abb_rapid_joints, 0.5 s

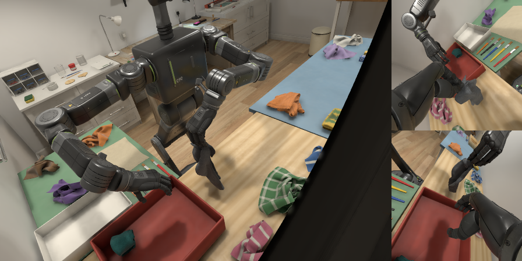R joints 73 87 -77 92 125 -76 -80, 359 -441 1008, 1 0 -100, 20 98 0, 60, tips 15 9 124, 21 84 125, 4 84 125, -13 85 122, -28 87 109. L joints 79 -5 -71 82 86 -72 -17, 358 -210 1071, 0 0 -100, 17 99 0, 0, tips 15 -44 124, 25 -47 125, 5 -50 126, -13 -47 122, -28 -49 110. Torso joints 357. Base. Camera 843 -561 1619, -63 44 -64, 68 72 -17
T_ROB_R: MoveAbsJ [72.8,86.7,-77.2,91.9,124.8,-76.1,-79.8], vmax, fine, tool0;
T_ROB_R: g_MoveTo 60.0;
T_ROB_R: Set_thumb [14.6,8.9,123.9];
T_ROB_R: Set_index [21.0,83.8,125.4];
T_ROB_R: Set_middle [3.8,84.1,125.1];
T_ROB_R: Set_ring [-12.6,84.6,121.8];
T_ROB_R: Set_little [-27.6,86.9,109.0];
T_ROB_L: MoveAbsJ [78.9,-4.5,-71.0,82.2,86.0,-72.3,-17.2], vmax, fine, tool0;
T_ROB_L: g_MoveTo 0.0;
T_ROB_L: Set_thumb [15.5,-43.8,123.9];
T_ROB_L: Set_index [25.0,-46.7,124.6];
T_ROB_L: Set_middle [5.1,-49.9,126.3];
T_ROB_L: Set_ring [-12.7,-46.5,122.0];
T_ROB_L: Set_little [-28.1,-49.0,109.5];
Set_torso [357.2];
Set_base [0.0,0.0,0.0];

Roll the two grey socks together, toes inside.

T_ROB_R: MoveAbsJ [72.8,87.3,-77.2,91.6,125.2,-76.2,-79.9], vmax, fine, tool0;
T_ROB_R: g_MoveTo 60.1;
T_ROB_R: Set_thumb [14.6,9.0,123.9];
T_ROB_R: Set_index [20.6,84.8,125.3];
T_ROB_R: Set_middle [3.9,84.2,125.1];
T_ROB_R: Set_ring [-12.5,84.8,121.8];
T_ROB_R: Set_little [-27.4,86.6,108.8];
T_ROB_L: MoveAbsJ [78.8,0.0,-76.5,85.4,87.9,-66.8,-18.6], vmax, fine, tool0;
T_ROB_L: Set_thumb [17.5,-65.4,114.0];
T_ROB_L: Set_index [19.7,-36.1,119.8];
T_ROB_L: Set_middle [4.6,-42.0,122.3];
T_ROB_L: Set_ring [-12.7,-46.5,122.1];
T_ROB_L: Set_little [-27.1,-49.7,109.5];
Set_base [-0.1,0.0,0.0];
